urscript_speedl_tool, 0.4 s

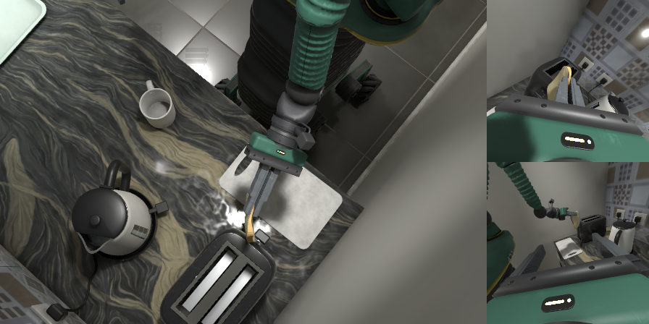R -197 999 573, 52 21 -83, -84 -5 -54, 110. L 17 1075 123, -39 33 -86, -91 -32 29, 5. Base. Camera 1359, 0 98 20, 100 0 0

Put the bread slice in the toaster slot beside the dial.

speedl(in_tool([0.000, 0.000, 0.001, 0.00, 0.00, 0.00]), a=5) # right
rq_move(0) # right
speedl(in_tool([0.088, 0.035, 0.108, -0.25, -0.34, 0.55]), a=5) # left
rq_move(239) # left
set_base([0.000, 0.000, 0.000])
